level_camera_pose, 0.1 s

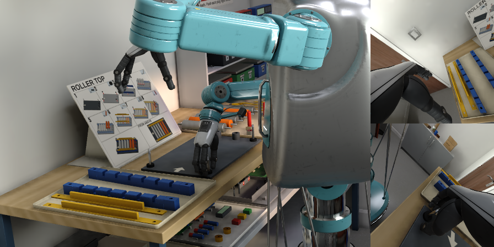R 22 595 1697, 0 100 0, -49 0 -87, 42, tips 15 18 124, 21 76 126, 4 73 125. L -114 287 1430, 0 100 0, 99 0 -16, 96, tips 15 12 123, 21 -106 124, 4 -106 125. Base. Camera 623, -2 26 97, 100 8 0
R505649674500600500451500413042t500500500i500500500m500500500 L472572607500600500599500484096t500500500i500500500m500500500 B500500500

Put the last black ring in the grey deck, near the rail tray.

R505643674500600500451500413039t500502500i500498500
